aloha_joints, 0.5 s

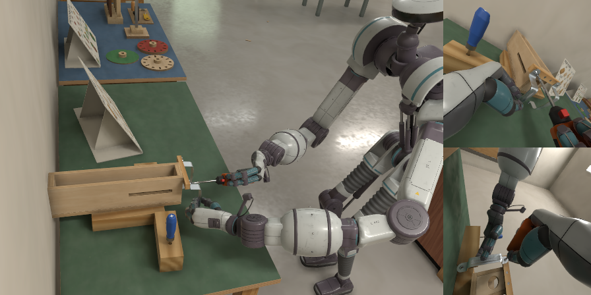R joints 40 3 -38 97 10 -7 -56, 764 203 970, 98 15 -13, -6 86 51, 35, tips 29 31 153, 30 88 155, 6 85 154. L joints 67 46 -55 71 129 -31 6, 867 225 889, 4 -93 -35, -99 -8 10, 2, tips 21 -41 153, 29 -62 154, 6 -65 153. Torso joints 488. Base. Camera 1146 1197 1888, -26 -76 -60, -97 23 13
[1.162, 0.794, -0.960, 1.231, 2.259, -0.536, 0.105, 0.02, 0.021, -0.041, 0.153, 0.029, -0.062, 0.154, 0.006, -0.065, 0.153, 0.694, 0.054, -0.669, 1.695, 0.172, -0.127, -0.973, 0.30, 0.029, 0.031, 0.153, 0.030, 0.088, 0.155, 0.006, 0.085, 0.154, 0.488, 0.000, 0.000, 0.000]

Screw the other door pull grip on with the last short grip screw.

[1.164, 0.791, -0.962, 1.224, 2.259, -0.539, 0.108, 0.00, 0.026, -0.065, 0.145, 0.029, -0.048, 0.148, 0.006, -0.058, 0.150, 0.703, 0.050, -0.663, 1.682, 0.175, -0.131, -0.969, 0.17, 0.031, 0.057, 0.146, 0.030, 0.070, 0.151, 0.006, 0.080, 0.153, 0.488, 0.000, 0.000, 0.000]
